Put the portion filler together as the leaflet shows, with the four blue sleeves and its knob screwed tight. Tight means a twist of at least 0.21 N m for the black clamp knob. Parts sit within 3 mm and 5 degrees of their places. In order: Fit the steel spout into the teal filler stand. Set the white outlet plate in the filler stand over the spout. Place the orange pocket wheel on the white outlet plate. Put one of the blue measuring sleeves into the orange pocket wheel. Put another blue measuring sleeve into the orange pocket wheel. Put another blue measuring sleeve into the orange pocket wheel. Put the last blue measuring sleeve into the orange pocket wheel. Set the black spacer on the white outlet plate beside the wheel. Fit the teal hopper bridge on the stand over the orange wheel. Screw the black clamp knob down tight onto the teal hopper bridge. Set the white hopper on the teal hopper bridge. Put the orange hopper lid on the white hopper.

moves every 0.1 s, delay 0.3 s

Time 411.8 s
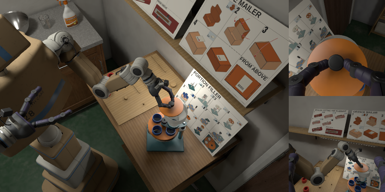C555 R427655354561507579579499439126t500426646i500574647e369686261 L530731402561573468454500411020t500517645i500481646e447736430

L505499497
L511500493500500499500
L514500491501500499500
L513499492501500498500
L507500495
L501501499
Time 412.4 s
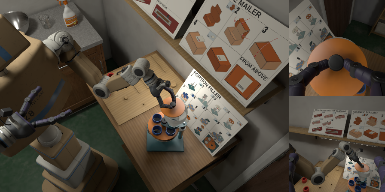C555 R427655354561507579579499439126t500426646i500574647e369686261 L533732400561573469454500411020t500517645i500481646e448735430

L499502501
L499502501
L497501502
L496501502
L496501502
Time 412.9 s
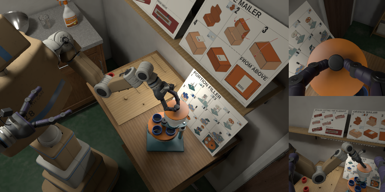C555 R427655354561507579579499439126t500426646i500574647e369686261 L537733398562572469454502411020t500517645i500481646e450734430

L498502501500500501500
L500502500501500503500
L501501500502500504500
L501500500502500503500
L500500500501500502500
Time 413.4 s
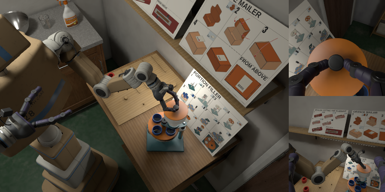C555 R427655354561507579579499439126t500426646i500574647e369686261 L536734398562572469454502411020t500517645i500481646e449735430

hold
hold
L499498502
hold
hold
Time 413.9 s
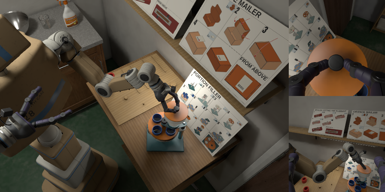C555 R427655354561507579579499439126t500426646i500574647e369686261 L537736398558576471454502411020t500517645i500481646e451733430

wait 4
L499499501t500484494i500527488
Lt500496499i500507498
Lt500502500i500499500
Lt500503500i500497500
L499498500t500506500i500494500
L498496501t500521500i500480500
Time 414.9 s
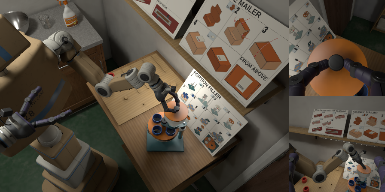C555 R427655354561507579579499439126t500426646i500574647e369686261 L537736398558576471454502411021t500518645i500481646e451733430

L492489505499500498500t500528500i500472499
L483482509498500496500t500522500i500478500
L470483516497500495500
L459488521497500494500
L453494525497500494500i500499500
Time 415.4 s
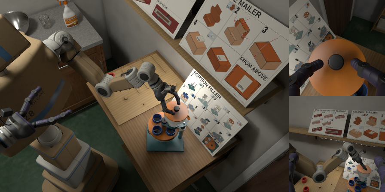C555 R427655354561507579579499439126t500426646i500574647e369686261 L536734398559575471454502411057t500537646i500464647e451734430

L452496525497500494500
L460497521498500496500e470517499
L468499516498500497500e476511497
L482499509
L494499504
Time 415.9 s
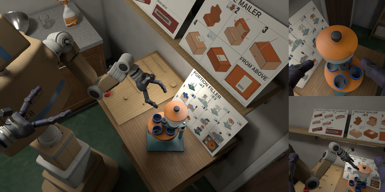C555 R426655354561507579579499439126t500426646i500574647e369686261 L516728409567566467454502411080t500548646i500452647e437744433

hold
hold
hold
hold
hold
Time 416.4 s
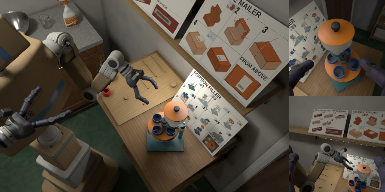C555 R427655354561507579579499439126t500426646i500574647e369686261 L508728413569564466454502411080t500548646i500452647e431747432

hold
L499499501
hold
hold
hold
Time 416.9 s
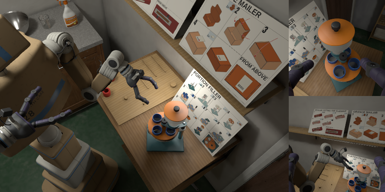C555 R427655354561507579579499439126t500426646i500574647e369686261 L508728413569564466454502411080t500548646i500452647e431747433

hold
hold
hold
hold
hold
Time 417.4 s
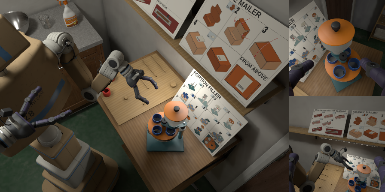C555 R427655354561507579579499439126t500426646i500574647e369686261 L508728413569564466454502411080t500548646i500452647e431747433

done
